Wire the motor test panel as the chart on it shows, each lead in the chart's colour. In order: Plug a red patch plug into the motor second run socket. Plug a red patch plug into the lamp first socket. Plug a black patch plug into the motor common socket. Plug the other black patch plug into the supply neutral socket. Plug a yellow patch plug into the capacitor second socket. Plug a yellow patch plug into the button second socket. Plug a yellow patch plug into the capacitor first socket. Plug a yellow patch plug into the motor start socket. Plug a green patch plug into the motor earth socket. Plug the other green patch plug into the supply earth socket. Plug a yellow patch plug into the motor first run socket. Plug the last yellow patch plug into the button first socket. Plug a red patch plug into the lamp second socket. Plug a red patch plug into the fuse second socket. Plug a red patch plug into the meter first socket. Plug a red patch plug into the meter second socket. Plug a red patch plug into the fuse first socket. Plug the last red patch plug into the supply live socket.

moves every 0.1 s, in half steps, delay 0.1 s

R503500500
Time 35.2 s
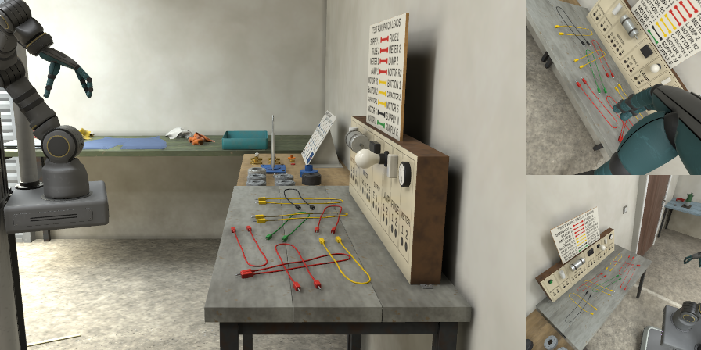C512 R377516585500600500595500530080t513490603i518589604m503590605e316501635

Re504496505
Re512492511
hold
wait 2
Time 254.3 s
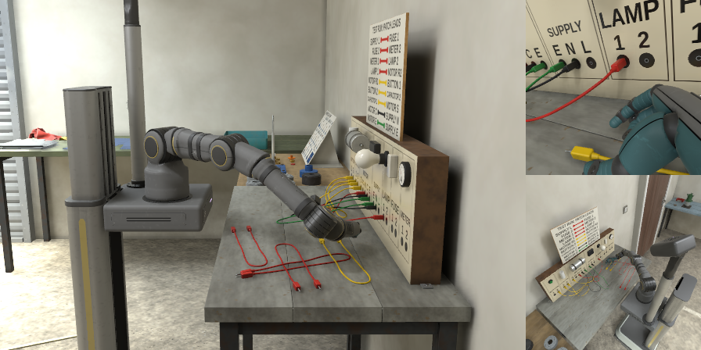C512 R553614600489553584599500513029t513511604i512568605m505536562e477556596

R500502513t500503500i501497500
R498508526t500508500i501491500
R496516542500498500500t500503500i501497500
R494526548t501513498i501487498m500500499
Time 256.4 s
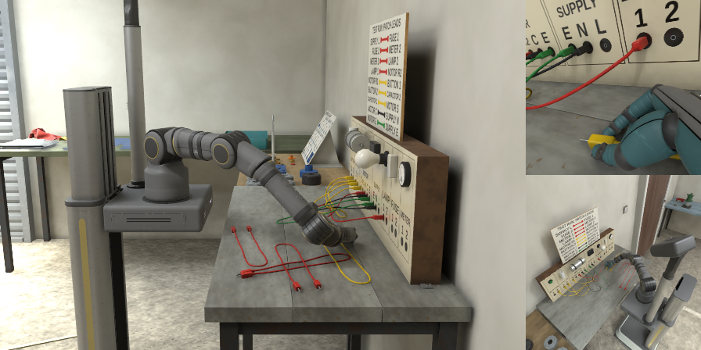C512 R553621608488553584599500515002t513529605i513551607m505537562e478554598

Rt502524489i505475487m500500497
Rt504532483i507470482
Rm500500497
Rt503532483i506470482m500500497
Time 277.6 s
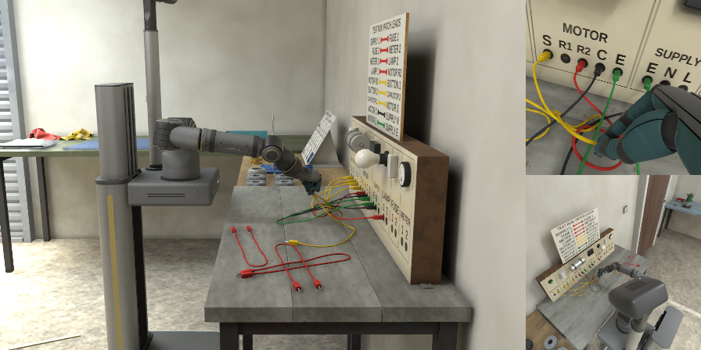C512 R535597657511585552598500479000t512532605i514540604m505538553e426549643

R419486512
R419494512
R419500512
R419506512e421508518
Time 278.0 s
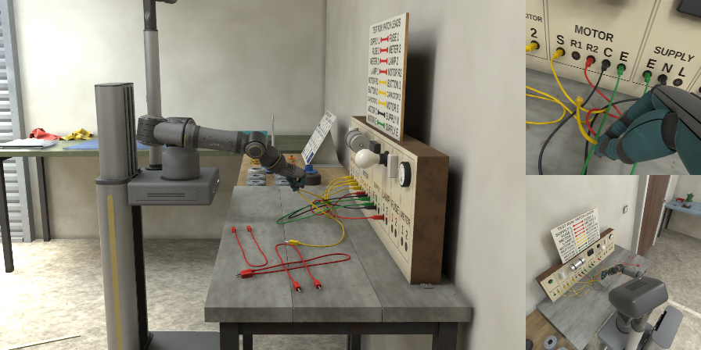C512 R523595658512585552598499479000t512532605i514540604m505538553e414547645

R422514511e424512521
R422520511
R424528511
R427534510
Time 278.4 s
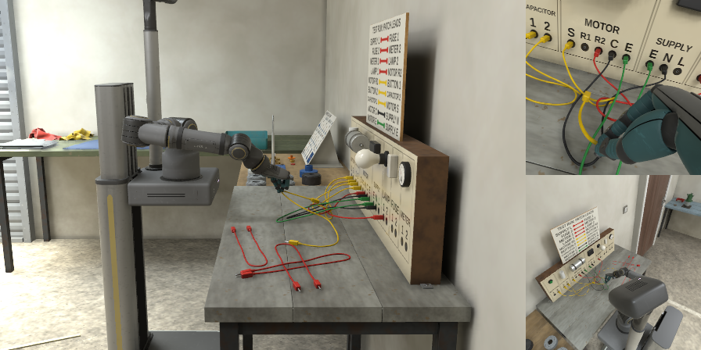C512 R511598660511585552598499479000t512532606i514540604m505538553e402548648

R433544510
R438550509
R444556508
R451564508e464532521
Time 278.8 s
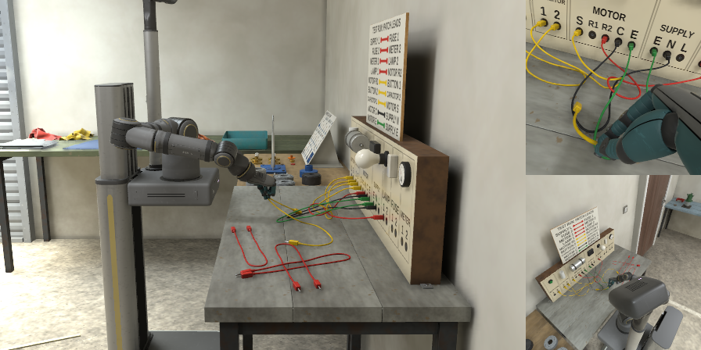C512 R501605661511585552598499479000t512532606i514540604m505538553e394551652

R461570506e467534518
R469574504e479538512
R479570502
R486562502
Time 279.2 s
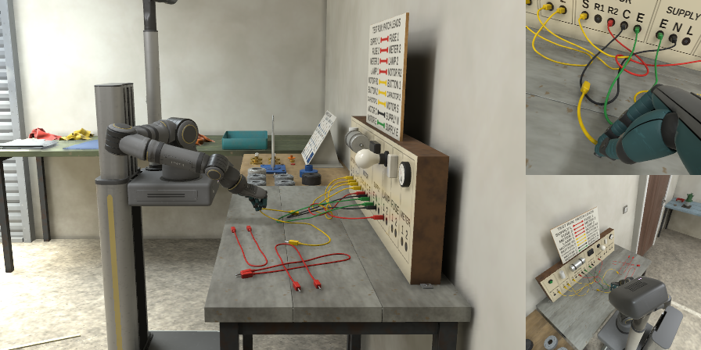C512 R495615662511585552598499480000t512532606i514540604m505538553e390557654

R494548501
hold
hold
R502510501
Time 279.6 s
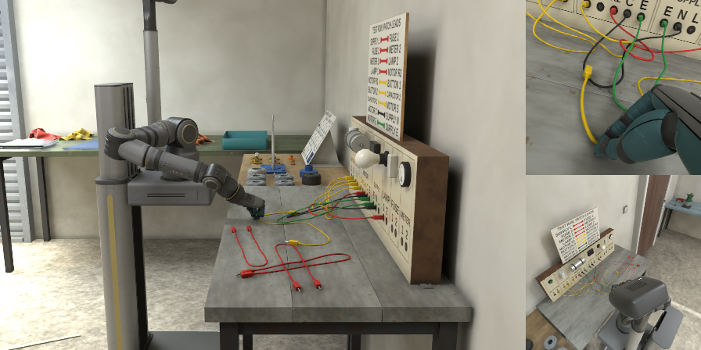C512 R494620662511585552598500479000t512532606i514540604m505538553e390559654

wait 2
R499510512499496502500
R499510524500492500500
R496512545500482500500
R495512564500474500500
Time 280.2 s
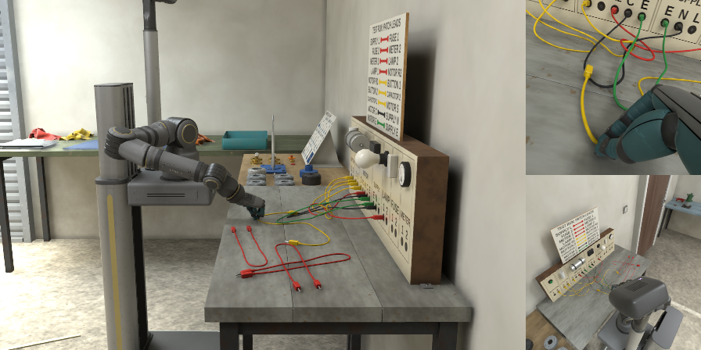C512 R494620663510585552598500481000t512533605i514540605m505538553e390558654

R494512575500466500500e509518494
R492512581500460500500e513522492
R494514585502456501500e522524487
R494514585502454501500e526524485
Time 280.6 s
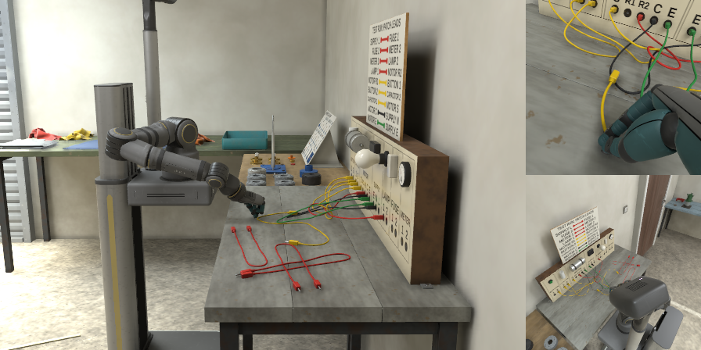C512 R493620672502585552600499497000t507542602i515537604m505538553e392560653

R494512585500452503500t507508497i502489494e534520481
R491512586500454503500
R491512586500456503500t505492504i499507503
R490512583502462501500t505492504i499506502m500499503
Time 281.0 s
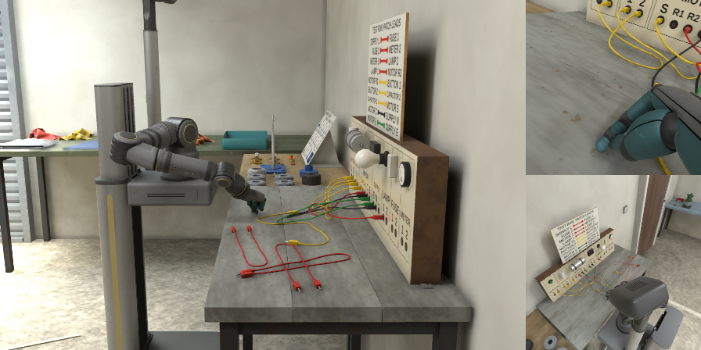C512 R491621684490585551598500520000t508546600i516534602m505538553e396562650

R490512573502468501500t505492504i499505502m500498505
R492512561502476501500t505494504i500501500m500498506
R493512542i500501499m500499504
hold
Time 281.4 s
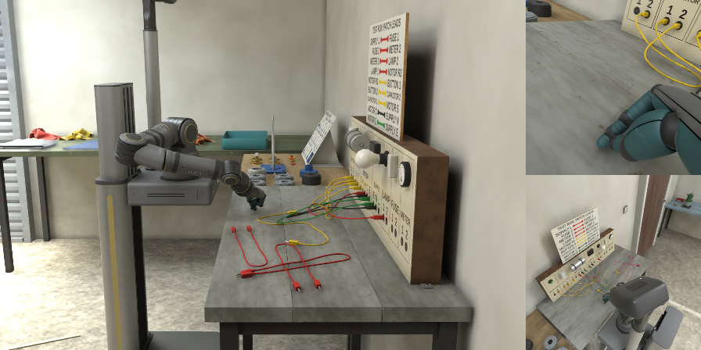C512 R490620693483585549594499535000t508546600i515537603m505537556e400562648

R497514518t504494504i501501500m500500502
hold
Rt503494503
Ri501501501m500499501
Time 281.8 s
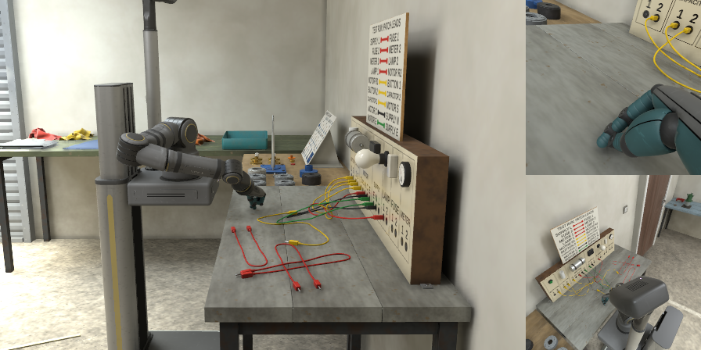C512 R490620695482585549593499537000t509546602i516537602m505538556e401562648

R498512506t502494502
R499498504t501487504i501507503
R502478504t500474504i500519504m500500502e497494500
R500448503t500468503i500528502m500498504e493482502
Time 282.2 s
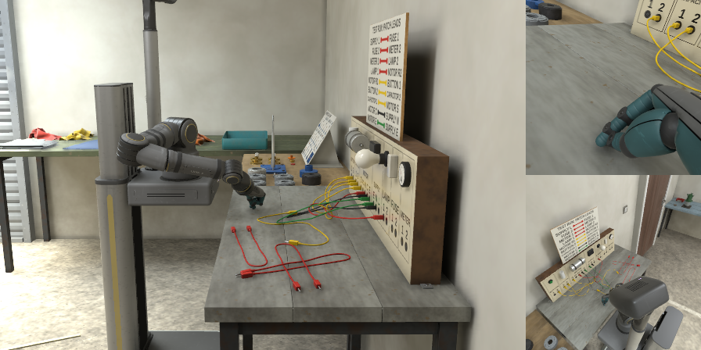C512 R490620696481585549593499537000t509544602i517539604m505537556e401562648

R502418501t500469502i499527501m500499505e492476504
R503398500t500484499m500500504
R503394500t501493500i499506500
R503406500i498501500
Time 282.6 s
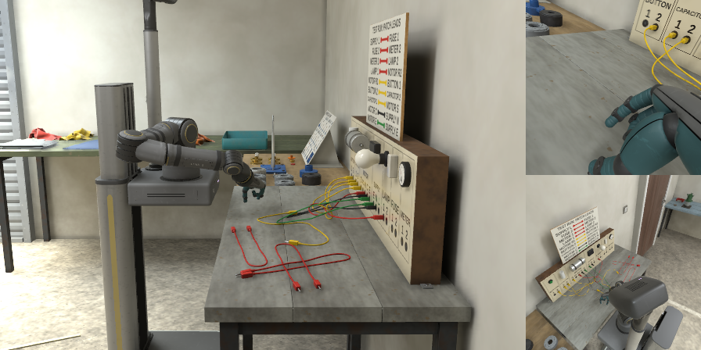C512 R490609696481585549593500537027t509512604i517568606m505536562e399558649

R502424501t502499500i498500500
R502450501i498500500
hold
Rt501500500i499500500
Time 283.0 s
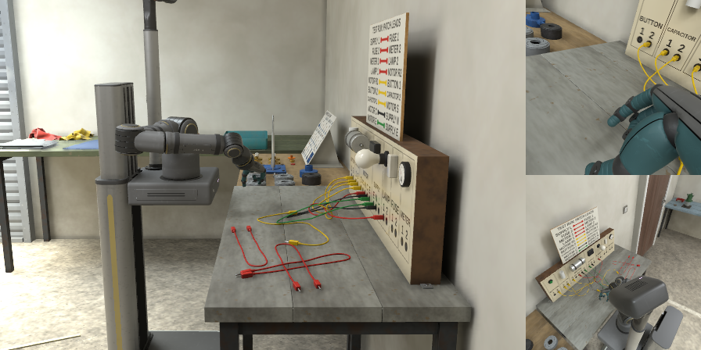C512 R490598696480585549593500537029t511511604i514568606m505537562e399554649

hold
Rt501500500i498499499
Ri499499500
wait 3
R503502500
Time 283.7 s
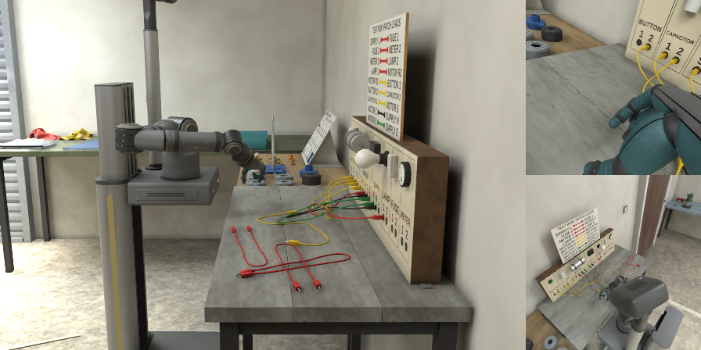C512 R490597696480585549593500537029t512511604i513567606m505537562e399554649

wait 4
R505498506502500501500
R510494520508500503500
R518488543516502505500e528492489
R528480569527504508500e543484482
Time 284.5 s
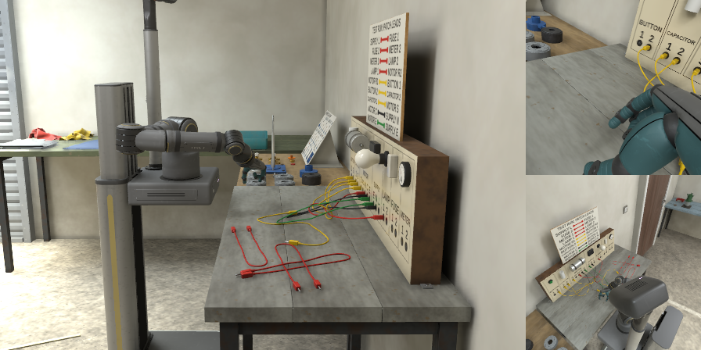C512 R491597698480583551593500537028t512511604i513567606m505537562e400554648

R538472596539508512500e561472478
R544466618547512518500e580460477
R550462637554518528500e601450478
R554464648557526538500e619442484
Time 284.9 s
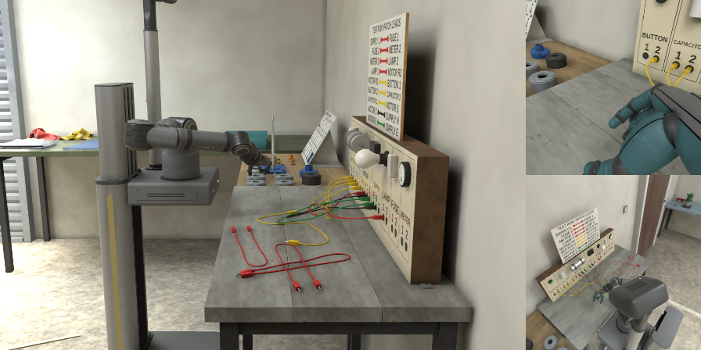C512 R497592714477569568594500533028t512511604i513567606m505537562e411549645

R557470653557536550500e638438496
R560484653553548560500e647430511
R562506644546558569500e655426527
R560532630532570574500
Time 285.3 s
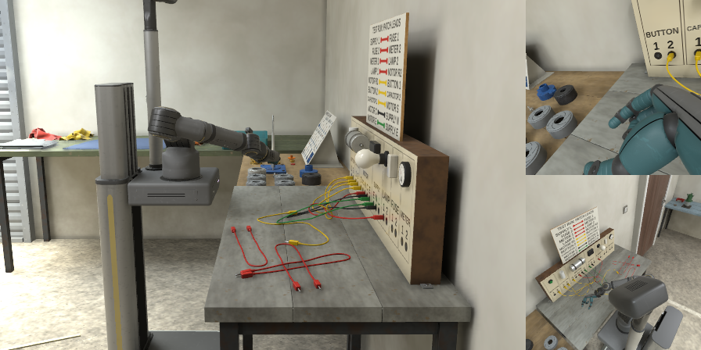C512 R505587737477540589597519516028t512511604i513567606m505537562e432539645

R555560606517580578500
R547584580499588574500e650418593
R541596548485596564500
R534594518468598549500
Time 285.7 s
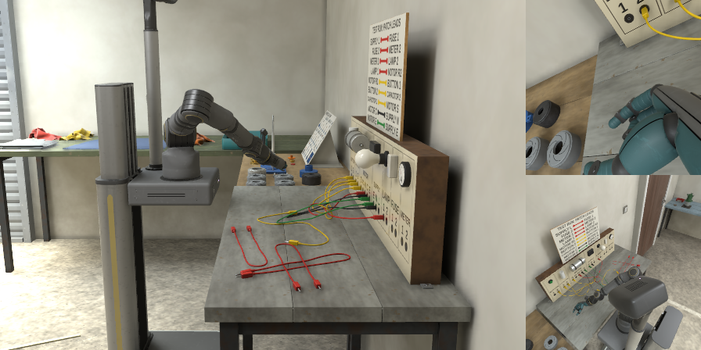C512 R514596752503530595582554481028t512511604i513567606m505537562e455527656

R526576492456598529500
R521544476446594512500
R512506467442588494500e556428655
R501472466440580480500e534434651
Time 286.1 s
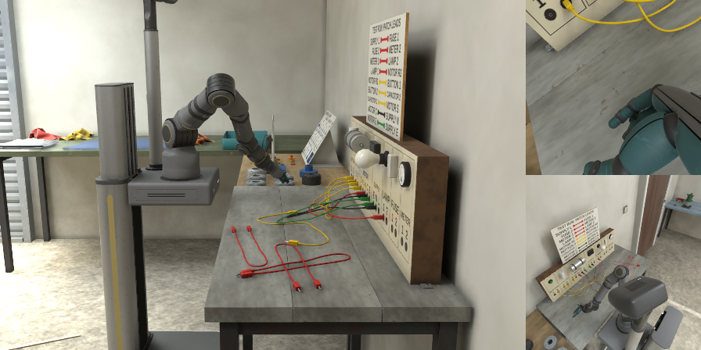C512 R519606750540552575554553435028t512511604i513567606m505537562e469517676

R487444468442570471500e516442642
R474426471445562466500e501452628
R464416475451552466500e489458612
R457414480457544468500e484466595
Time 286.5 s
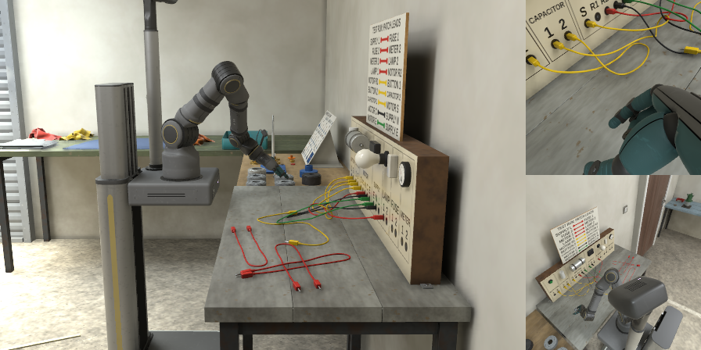C512 R517598745568560541533524409028t512511604i513567606m505537562e470509696

R454420485463536470500e478472579
R458430489469528474500e480480563
R466444492477520480500
R476462495485514486500
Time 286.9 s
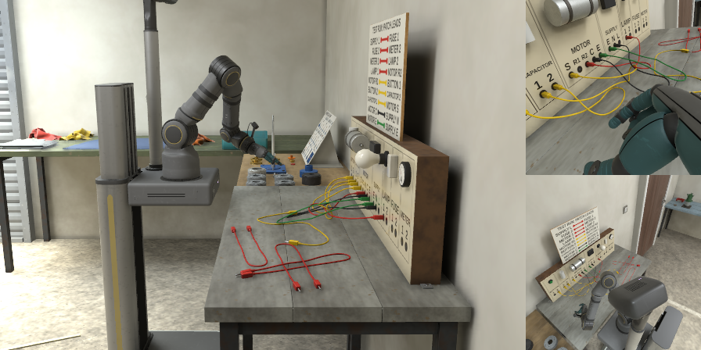C512 R511587742581555519520504402028t512511604i513567606m505537562e467505706

hold
R494490498
hold
hold
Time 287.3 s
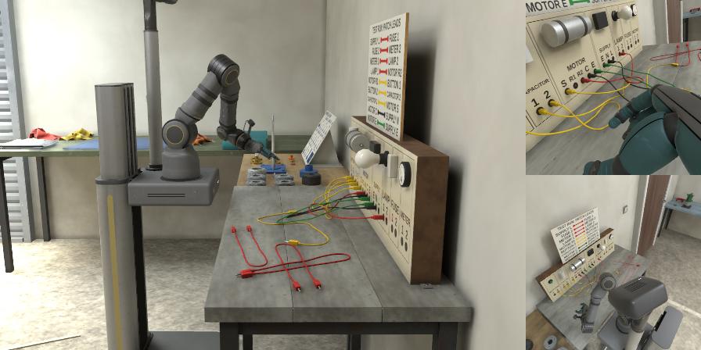C512 R510584742584553514516500401028t512511604i513567606m505537562e466504708

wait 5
B500499500
B500493500
R501498496 B500481500
B501467500
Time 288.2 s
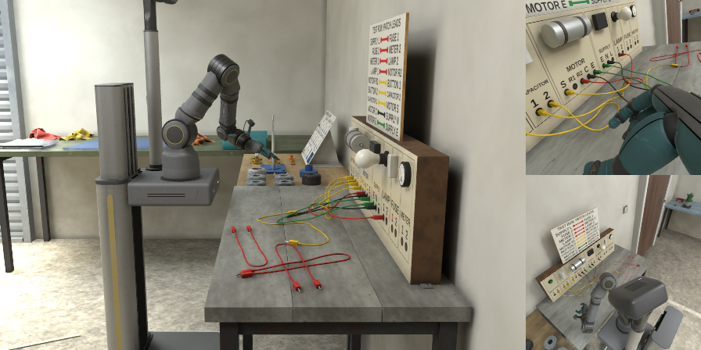C512 R510584741584553514516500401028t512511604i513567606m505537562e466504708

B501454500
B501444500
R501500498 B501437501
B501433501
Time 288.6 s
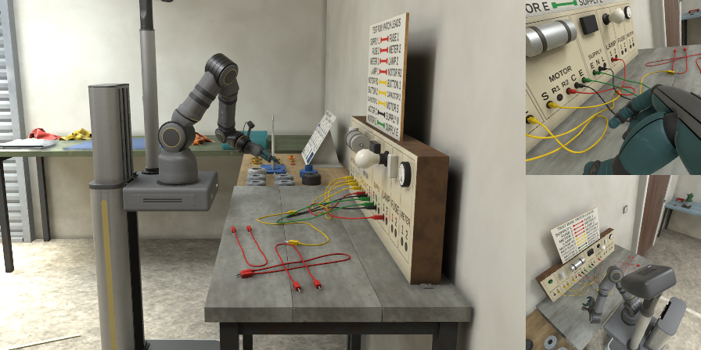C512 R510584721584553514516500401028t512511604i513567606m505537562e466504691

B501431500
B501431500
B501434500
B501441501
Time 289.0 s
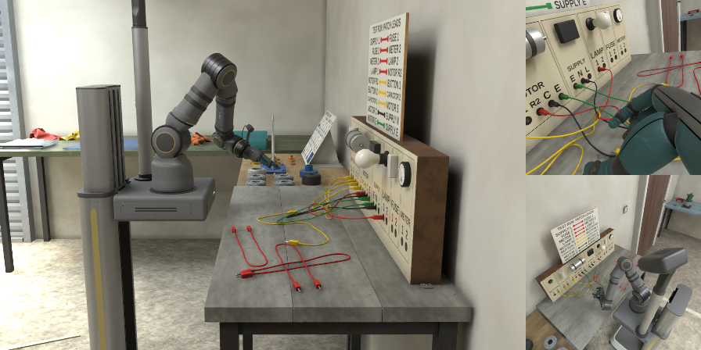C512 R510584694584553514516500401028t512511604i513567606m505537562e466504664

B501451500
B501462500
B500475500
B500488500
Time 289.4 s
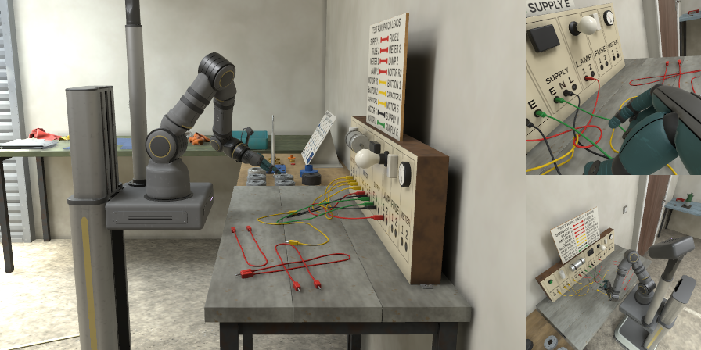C512 R510584674584553514517500401028t512511604i513567606m505537562e466504641

hold
hold
hold
hold
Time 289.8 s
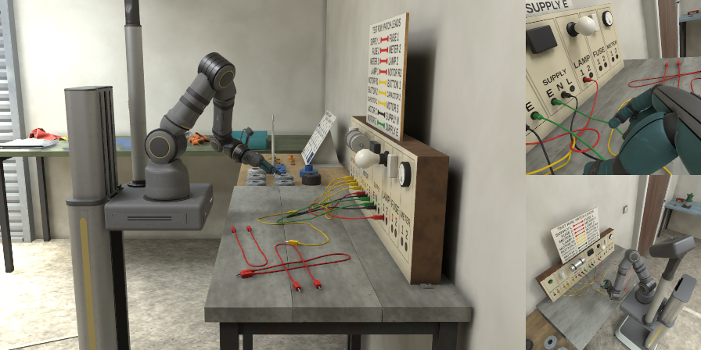C512 R510584674584553514516500401028t512511604i513567606m505537562e466504640

R500484497
R501476498
R501506498
R501552498
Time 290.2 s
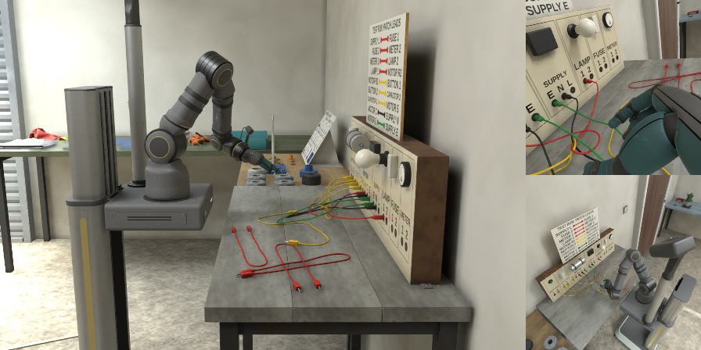C512 R510582674584553514516500401028t512511604i513567606m505537562e464503640

R504598498
R507622500e600596547
R513630502e594608548
R519628502
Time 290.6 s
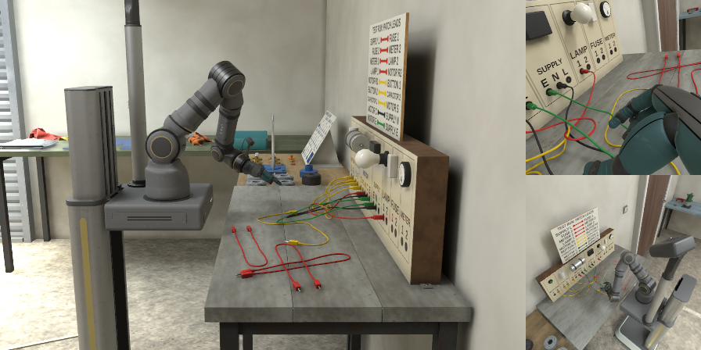C512 R511598674584553514516500401028t512511604i513567606m505537562e477514646

R523612502
R523588502
R517556500
R510530500
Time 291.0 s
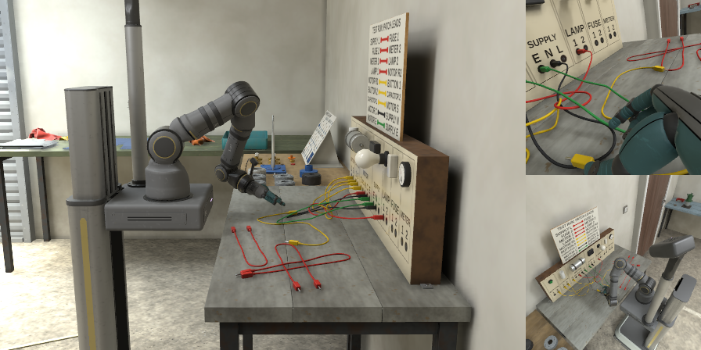C512 R514613674584553514516500401028t512511604i513567606m505537562e484527651

R504512498
hold
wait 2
R513500502t501506500i500495500
R524504505t501510500
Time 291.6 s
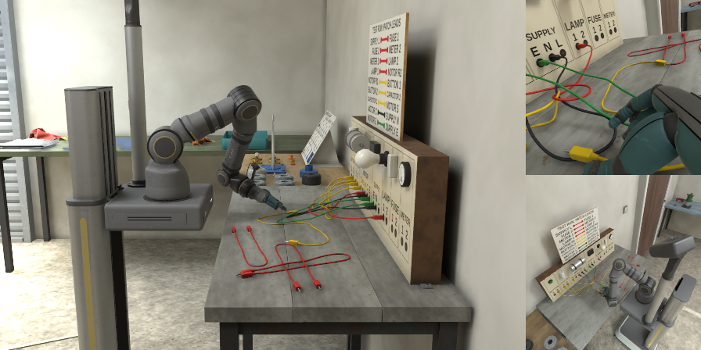C512 R514614674584553514516500401028t512511604i513567606m505537562e485528651

R537512508t500505500i500494500
R543522510500502500500t500504500i500494500
R537530508t499500500i500497500
R528534506t500506499i500493498m500500499
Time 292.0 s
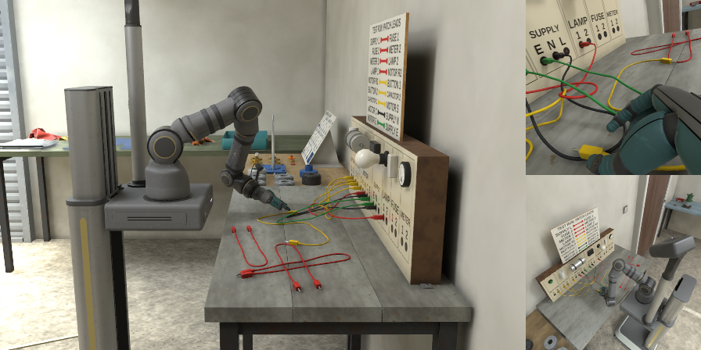C512 R519616676584553513516500401017t513518605i513560606m505537562e486530652

R516526502t500501500i500498500m500499500
Rt500502499i500496499m500499500
Rt501507498i501492498m500500499
R501502498t500501500i500501500m500501500
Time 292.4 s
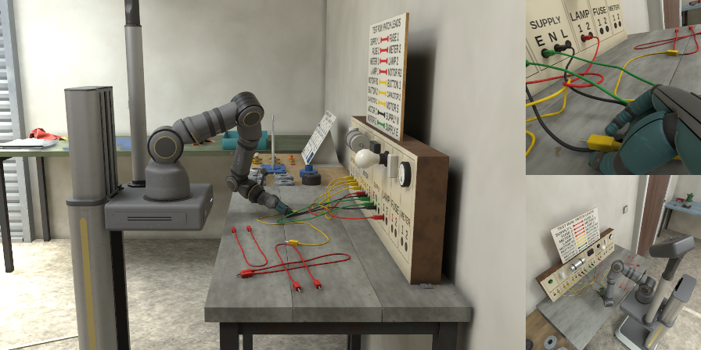C512 R522620676584553513515500401013t513521604i513556605m505536562e487533653

Rt500499501
Rm500500501
Rt500500501i500499501
Rt500505500i500496500
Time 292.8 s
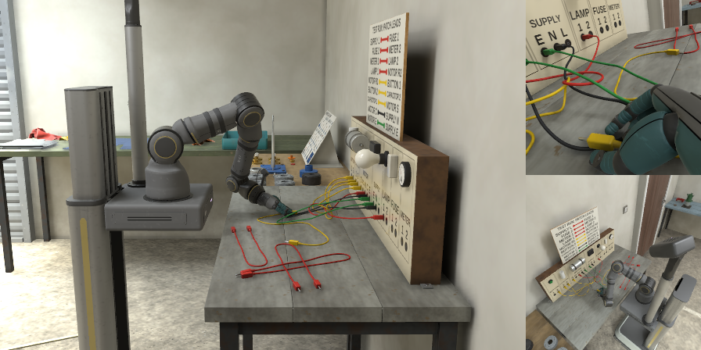C512 R522620676584553513515500401012t513522604i513557605m505537562e487533653

Rt500506500i500495500
Rt500505500i500494500
Rt500504500i500495500
Rt500504500i501494500
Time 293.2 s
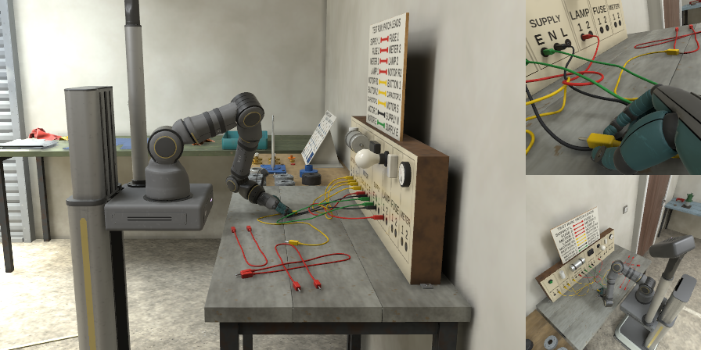C512 R522620676584553513515500401004t513527605i513551606m505536562e487533653

Rt500501500i501497500
Rt501512496i502488495m500500499
Rt502523490i504477489m500500497
Rt504530484i506472483
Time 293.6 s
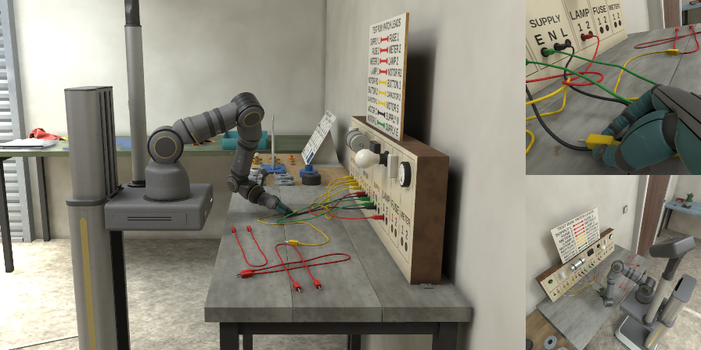C512 R522620676584553513515500401001t513529605i513548605m505537562e487533653

Rt504529485m500500497
Rt504529485i506471483m500500497
hold
Rm500500497
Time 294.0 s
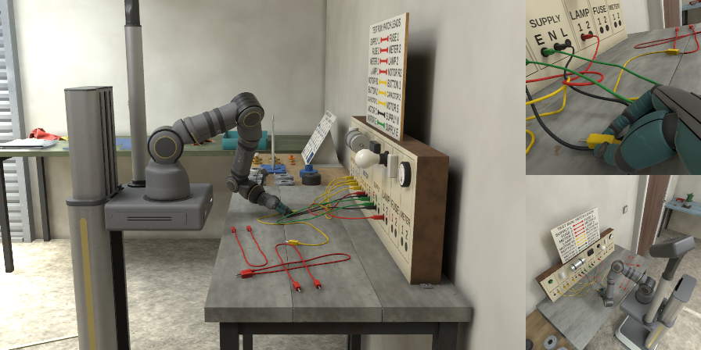C512 R522620676584553513515500401000t513530604i514548605m506537557e487533653

hold
hold
Rm499497498
hold
hold
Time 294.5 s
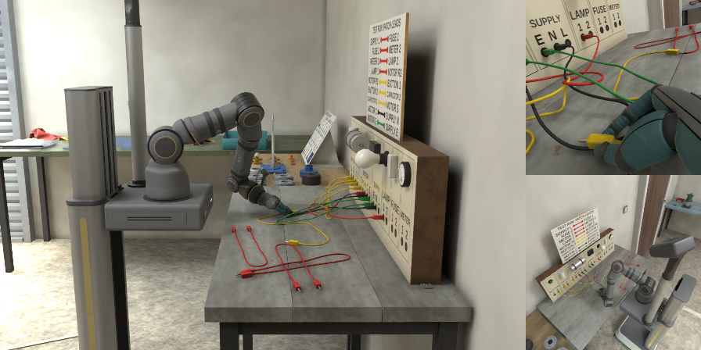C512 R522620676584553513515500401000t513530604i514548605m505535554e487533653

hold
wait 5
R501478498
R507454500
R521422506e479440472
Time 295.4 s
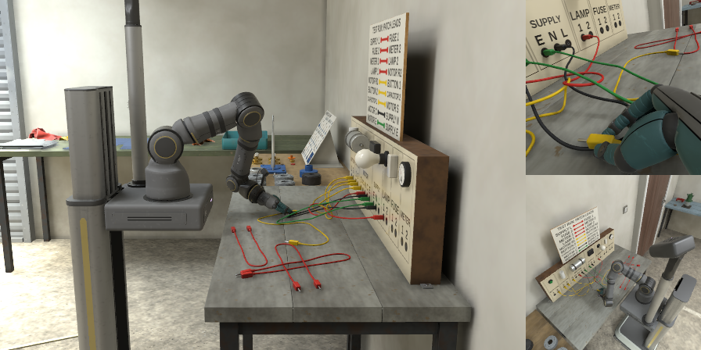C512 R522618676584553513516500401000t513530604i514548605m505534554e486532652

R540402510
R568398519
R594406525500502500500
R614422531500508500500
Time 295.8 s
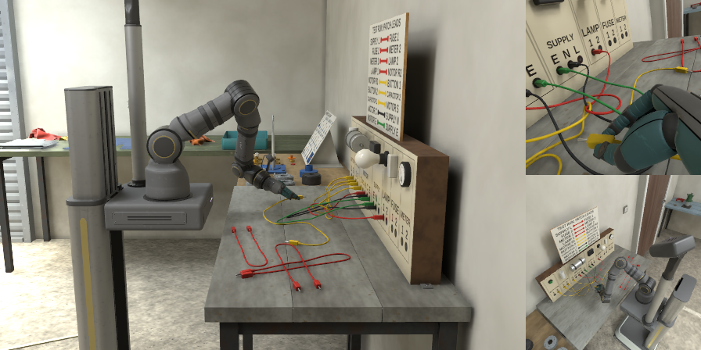C512 R530604679584553513515500401000t513530604i514548605m505534554e482522648

R626438535500514503500
R635454536500524503500
R640470537500530503500
R639496532500532503500
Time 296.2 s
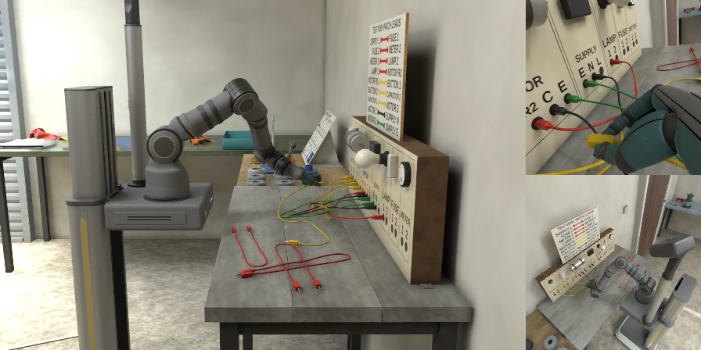C512 R550596684584554504505500400000t513530604i514548605m505534554e484525651

R632520524500532503500
R611538516500524503500
R588544509500518500500
R560540503
